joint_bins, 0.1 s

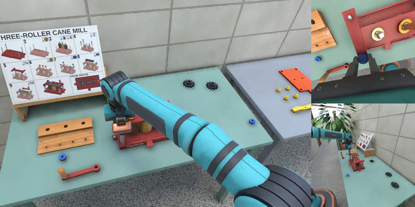R joints -1 -2 104 0 78 -151, 636 10 138, 0 0 -100, -47 -88 0, 28. Camera 127 289 869, 51 -47 -72, -64 -76 4

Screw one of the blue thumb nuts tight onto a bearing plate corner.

128 128 128 128 128 171 0
